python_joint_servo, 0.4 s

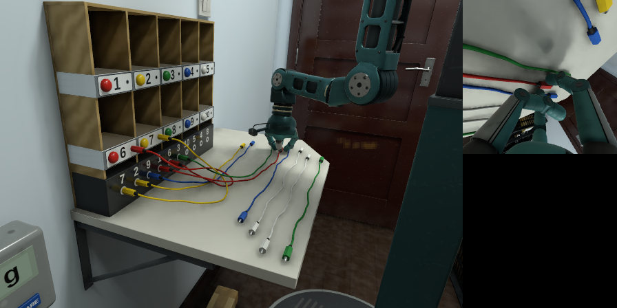R joints 13 -8 100 7 -98 53, 349 -111 12, 22 -47 -86, 36 -78 52, 30, tips 0 30 107, 17 10 152, -17 10 152. Torso joints 759. Base. Camera -150 751 353, 60 -72 -35, -76 -65 4
arm.servo_j([0.230, -0.138, 1.748, 0.124, -1.705, 0.920])
arm.gripper.move(0.030)
arm.move_thumb(0.000, 0.030, 0.107)
arm.move_index(0.017, 0.010, 0.152)
arm.move_middle(-0.017, 0.010, 0.152)
torso.move(0.759)
base.move(0.000, 0.000, 0.000)

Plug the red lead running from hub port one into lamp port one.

arm.gripper.move(0.013)
arm.move_thumb(0.000, 0.030, 0.106)
arm.move_index(-0.008, -0.004, 0.138)
arm.move_middle(0.008, -0.004, 0.137)
